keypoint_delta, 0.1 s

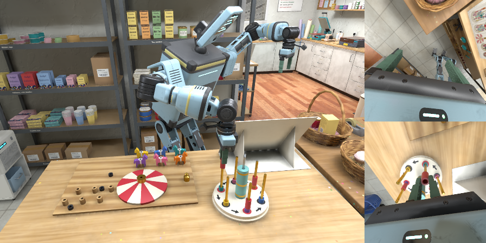R 150 537 766, -2 100 0, -7 0 100, 18. L 622 347 1431, 0 100 0, -69 0 -72, 110. Base. Camera 727, -1 44 90, 100 2 0

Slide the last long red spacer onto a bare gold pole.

R499525501502500518504500481 L500500500 B500500500
